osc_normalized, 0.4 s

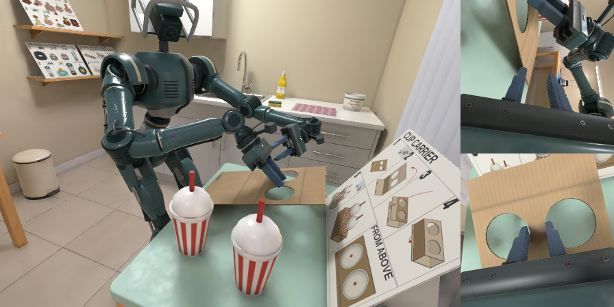R 649 -170 96, 73 14 -67, 20 -98 2, 28. L 574 -21 111, -31 -91 -29, -46 -12 88, 35. Base. Camera 821 -746 416, -47 79 -40, 84 53 7

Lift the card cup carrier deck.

[-0.067, 0.042, 0.217, 0.057, -0.235, 0.081, 0.60, 0.000, 0.000, 0.000, 0.000, 0.000, 0.000, 0.37, 0.000, 0.000, 0.000]
